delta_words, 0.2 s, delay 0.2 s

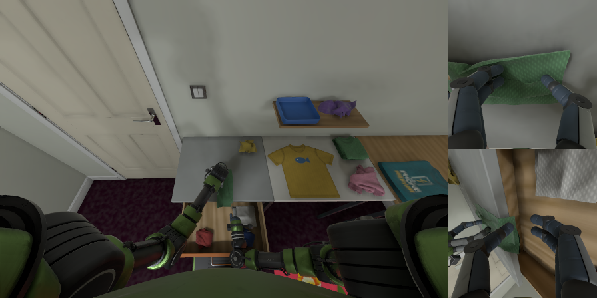R 52 910 195, -8 66 74, 1 75 -67, 28, tips 0 -23 145, 12 22 147, -12 21 147. L -20 882 385, -1 100 -1, 9 1 100, 62, tips 0 40 145, 12 -39 147, -12 -38 146. Base. Head 0 55. Camera 1700, 0 82 57, 100 0 0

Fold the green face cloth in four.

R left 36 up 4 away 10 tipaway 3 cw 2 tipright 2 open 1t500500500i500501500m500500500 L left 1 down 1 tipaway 0 close 1t500500500i500500500m500501500 B500500500
